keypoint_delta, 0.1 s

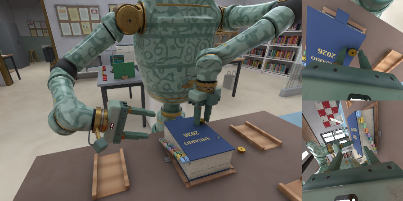R -17 249 387, 91 31 28, -30 95 -9, 65. L 181 297 489, 0 100 -1, 88 0 48, 38. Base. Camera 403, -1 40 92, 100 3 0

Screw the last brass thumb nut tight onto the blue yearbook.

L500500499470501501530501501 B500500500
